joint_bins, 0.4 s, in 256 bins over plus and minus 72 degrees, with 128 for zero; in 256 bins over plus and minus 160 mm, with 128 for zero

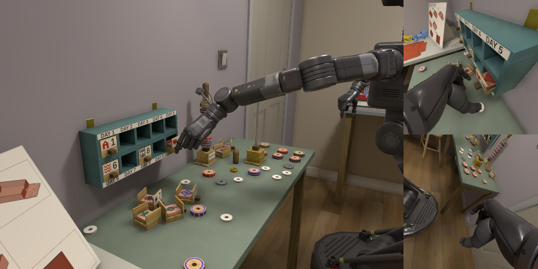R joints 67 79 -85 130 93 -45 -32, 300 -215 133, 0 -1 -100, 26 97 -1, 45, tips 15 6 124, 15 88 125, 6 44 74, -10 40 66, -21 39 59. L joints 80 87 -99 68 49 -51 122, 390 799 153, 46 14 -87, 29 -96 0, 45, tips 15 -6 125, 15 -87 126, 7 -43 74, -10 -40 66, -22 -39 59. Torso joints 308. Base. Camera -422 1368 499, 75 -60 -29, -63 -78 -1

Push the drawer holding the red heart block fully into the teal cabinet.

128 128 128 128 128 128 128 119 128 128 128 128 128 128 128 128 128 128 128 128 128 128 128 127 130 129 139 123 126 131 119 128 128 128 128 128 128 128 128 128 128 128 128 128 128 128 128 128 128 128
